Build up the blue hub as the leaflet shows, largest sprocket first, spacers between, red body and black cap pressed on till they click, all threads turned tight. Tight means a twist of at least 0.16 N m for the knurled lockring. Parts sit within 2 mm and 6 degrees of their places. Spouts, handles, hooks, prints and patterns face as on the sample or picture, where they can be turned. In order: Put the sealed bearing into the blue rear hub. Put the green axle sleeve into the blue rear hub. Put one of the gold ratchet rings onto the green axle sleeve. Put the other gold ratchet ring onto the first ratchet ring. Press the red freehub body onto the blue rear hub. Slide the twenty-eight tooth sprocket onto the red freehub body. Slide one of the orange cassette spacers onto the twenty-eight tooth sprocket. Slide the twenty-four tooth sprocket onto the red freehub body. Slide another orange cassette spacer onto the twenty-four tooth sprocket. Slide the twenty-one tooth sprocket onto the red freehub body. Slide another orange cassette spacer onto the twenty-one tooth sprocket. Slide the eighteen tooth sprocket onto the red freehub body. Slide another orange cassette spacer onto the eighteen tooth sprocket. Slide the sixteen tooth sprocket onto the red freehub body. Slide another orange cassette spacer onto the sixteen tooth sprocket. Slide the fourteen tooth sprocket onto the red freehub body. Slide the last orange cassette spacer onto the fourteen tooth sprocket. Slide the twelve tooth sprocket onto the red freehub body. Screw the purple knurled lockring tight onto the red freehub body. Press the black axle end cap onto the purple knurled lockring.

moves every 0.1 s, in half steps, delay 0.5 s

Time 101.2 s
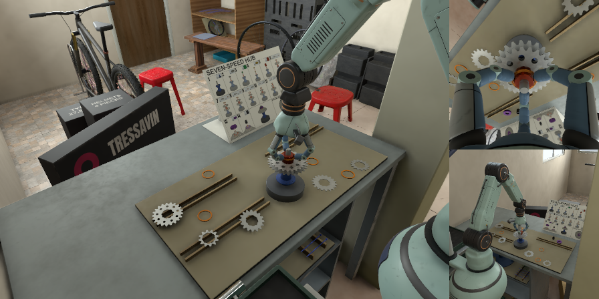C535 R545631423500600500413500549036t500473633i523513633m478513632e580502379

R500508500
hold
hold
hold
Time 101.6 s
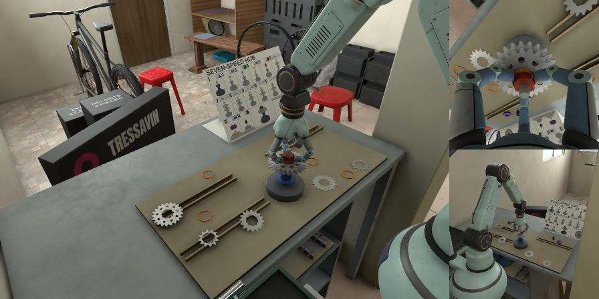C535 R545633423500600500413500549036t500473633i523513633m478513632e579503380

Rt500504498i493497497m506497497
Rt500499500i499500500m501500500
Rt500498500i502501500m498501500
Rt500495500i504502500m496502500
Rm495503500
Ri503502500
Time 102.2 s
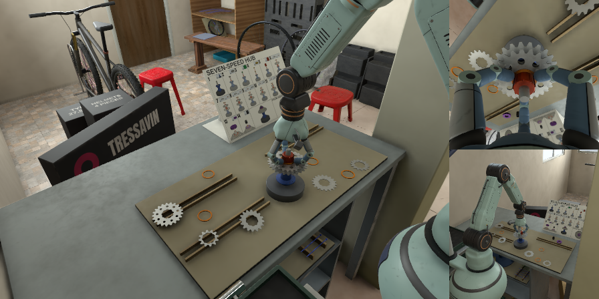C535 R545635423500600500413500549037t500474633i523513633m478513632e579504381

Rm498501500
hold
R500496500
R500488500
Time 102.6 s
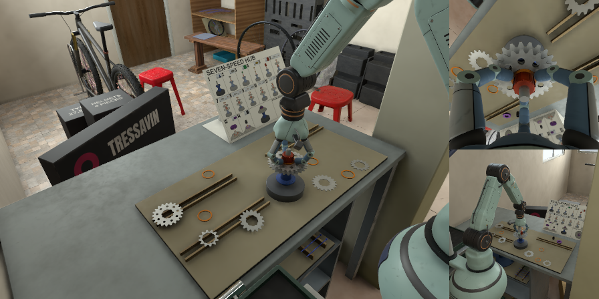C535 R545635423500600500413500549040t500471633i524514633m476514633e579504381

R500472500
R500456500
R500444500
R500442500
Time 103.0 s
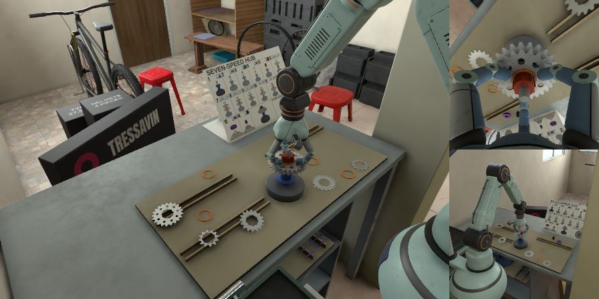C535 R545635423500600500413500549047t500468633i527516633m473516633e579504381

R500450500
R500466500
R500482500
hold
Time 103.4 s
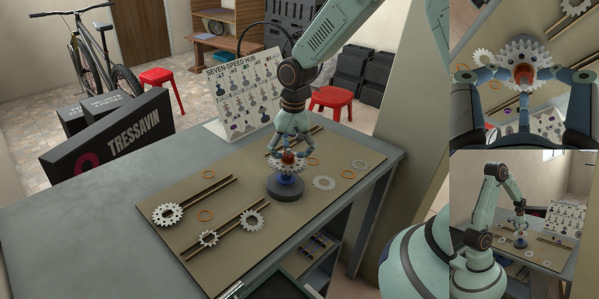C535 R545629423500600500413500549047t500468633i527516633m473516633e581501378

hold
hold
Rt500499502i502501502m498501502
Rt500488510i511506510m489506510
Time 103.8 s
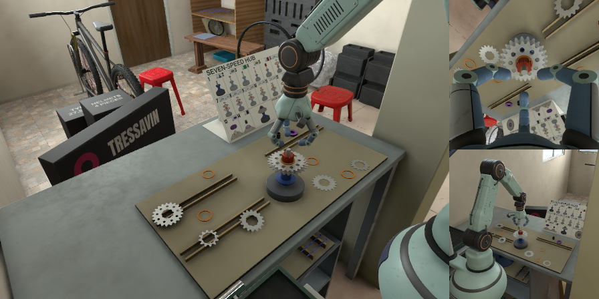C535 R545618423500600500413500549047t500468633i527516633m473516633e585497372

Rt500472515i527515515m473515515
Rt500460511i535520511m465520511
Rt500467504i530518504m470518504
Rt500478499i518511499m481511499
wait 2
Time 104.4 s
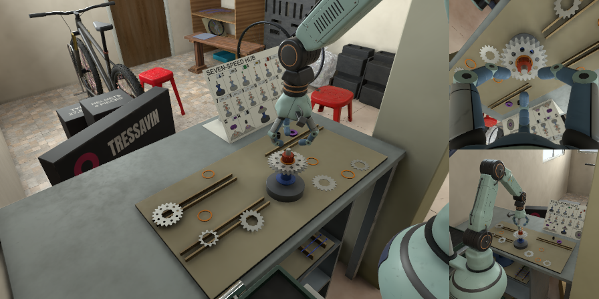C535 R545618423500600500413500549050t500467634i529516634m472516634e586497372

hold
R488504497500496500500t500512500i490494500m511494500
R475508494500490500500t500513500
R452514487500482500500t500510499i492495499m509495499
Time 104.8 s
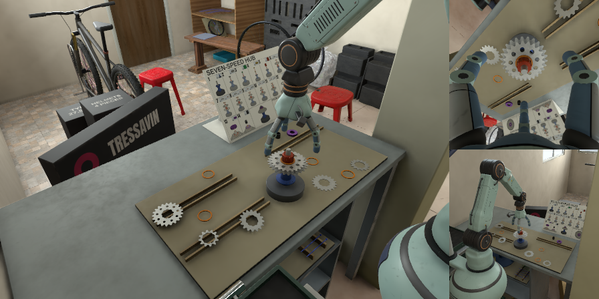C535 R545618423500600500413500549141t500423648i568540648m431540647e586497372

R431520481500474500500t500506499i492495499m508495499
R417526478500468500500t500505500i491495500m509494500
R409528476500464502500t500505500i490494500m510494500
R407530476500464502500t500506500i490494500m510494500
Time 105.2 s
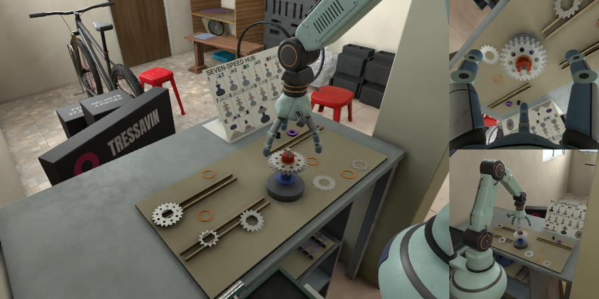C535 R545618423500600500412500548141t500422647i568539647m432539647e585497372

R405530475500464502500t500507500i490495500m510495500
R406528473500462500500t500508500i496498500m504498500
R407528474502462500500t500508500i496498500m504498500
R407530476502464502500t500509500
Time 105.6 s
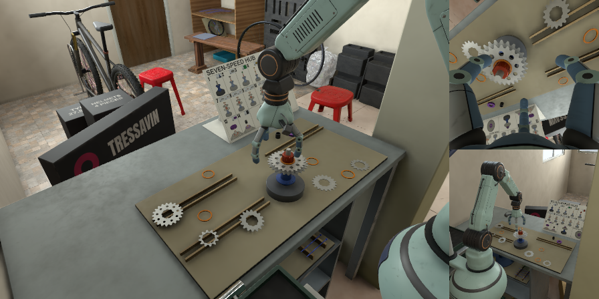C535 R533621420500600500406501535115t500433647i557533647m443533647e577501374

R407530476500464502500t500499500i495497500m506497500
R407530476500464502500t500501500i499499500m501499500
R407528474500464502500t500503500i497498500m503498500
R407528474500464502500t500510499i491495498m509495498
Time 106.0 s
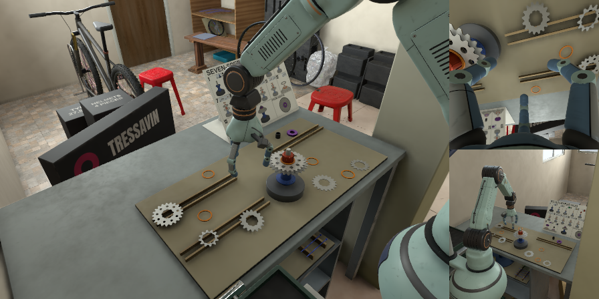C535 R510629414501600499400501504091t500443647i544526647m456526647e564510375

R405530475500464502500t500502500i501501500m498501500
R407530476500464502500t500499500
R409532476500464502500
R423536479502468502500
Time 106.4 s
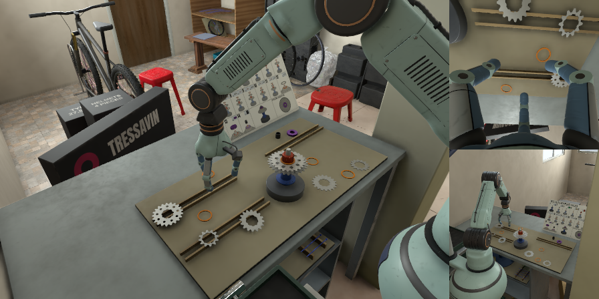C535 R490635409501600500403501476082t500447647i541524647m459524647e551521375

R440542483502476502500
R465538490500486502500
R486532497
R496516501
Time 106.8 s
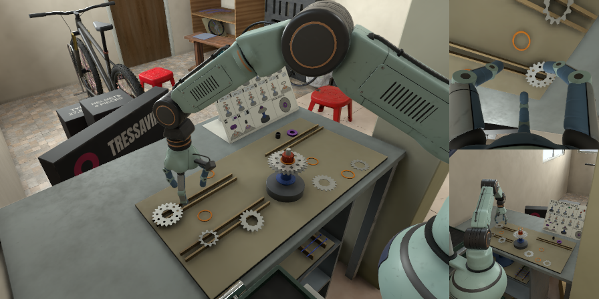C535 R469641403501600499413500451077t500452647i539523647m460523647e538536373

hold
R500500500
hold
hold
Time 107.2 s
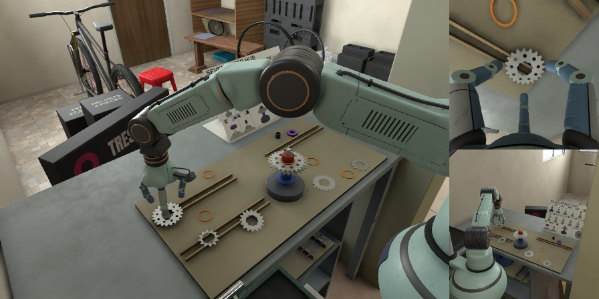C535 R457649399501600500423500436081t500451647i542524647m458524647e530552371

R500506500
R500514500502502500500
R500518500
R500520500
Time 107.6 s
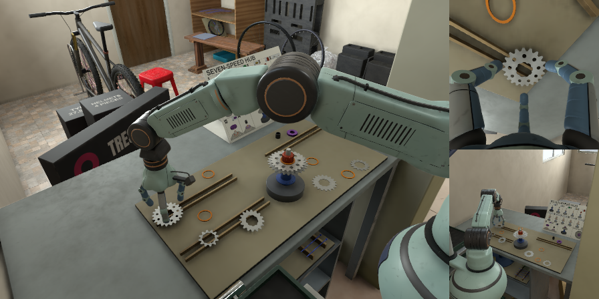C535 R456652399500600499424500435081t500451647i542524647m458524647e530554371

R500518500
R500514500
hold
hold
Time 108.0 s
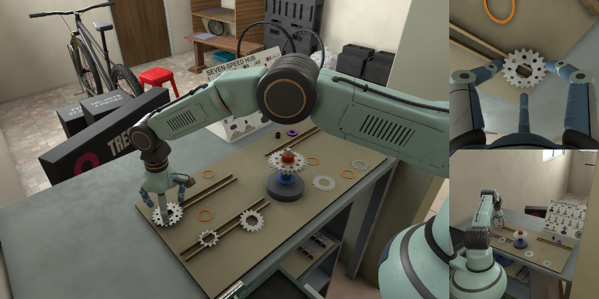C535 R456654399500600500423500436081t500451647i542524647m458524647e530554371

Rt500505500i496497500m504498500
hold
Rt500505500i496497500m504498500
R500502500t500505500i496497500m499500500
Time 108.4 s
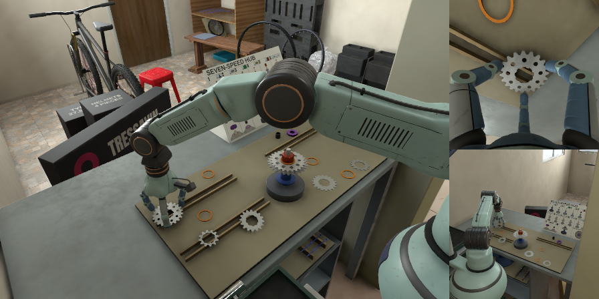C535 R456657399500600500423500436081t500451647i542524647m458524647e529557371

Rt500505500i499500500m499500500
Rt500505500
Rt500505500
Rt500505500
Rt500506500i500499500
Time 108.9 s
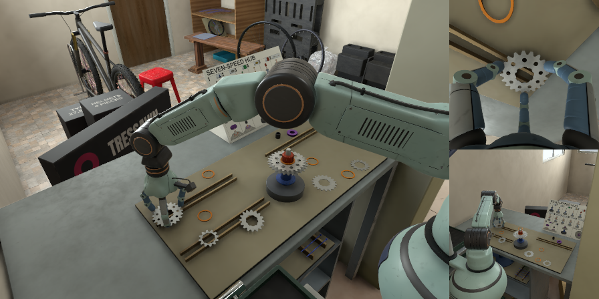C535 R456657399500600500423500436076t500455647i539523647m460524647e529557371

Rt500505499i495496499m505497499
Rt500513496i484490496m517491496
Rt500521493i473484491m526485492
Rt500524492i470482489m528484491
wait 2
